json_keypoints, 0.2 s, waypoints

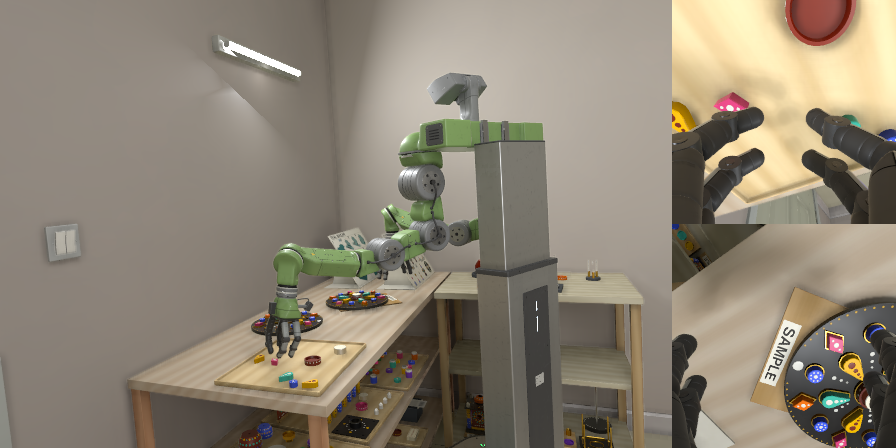R 495 -55 118, 0 0 -100, 0 100 0, 126, tips 18 -74 147, 18 74 147, -18 74 147, -18 -74 147. L 181 694 61, 1 20 -98, -100 1 -1, 31, tips 18 24 147, 18 -23 146, -18 -23 147, -18 23 146. Base. Camera -940 1307 497, 80 -60 -7, -60 -80 -7
{"right": {"points": [494.9, -55.3, 238.5, 494.7, -128.3, 118.4, 494.7, 17.8, 118.5], "thumb": [18.4, -73.8, 146.7], "index": [18.4, 73.6, 146.7], "middle": [-18.4, 73.6, 146.7], "ring": [-18.4, -73.6, 146.7]}, "left": {"points": [179.5, 670.7, 178.8, 155.8, 694.5, 60.8, 206.9, 693.8, 61.4], "thumb": [18.5, 23.8, 146.7], "index": [18.4, -23.3, 146.5], "middle": [-18.4, -23.5, 146.5], "ring": [-18.4, 23.0, 146.3]}, "base": [0.0, 0.0, 0.000]}

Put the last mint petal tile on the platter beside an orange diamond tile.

{"right": {"points": [495.3, -55.6, 238.4, 495.2, -128.6, 118.4, 495.2, 17.5, 118.4]}, "left": {"points": [115.4, 709.3, 160.5, 89.2, 729.5, 42.4, 140.3, 731.3, 42.4], "thumb": [18.5, 23.9, 146.3], "index": [18.4, -23.7, 146.3], "middle": [-18.4, -23.1, 146.7], "ring": [-18.4, 23.1, 146.3]}, "base": [-0.1, 0.2, 0.000]}
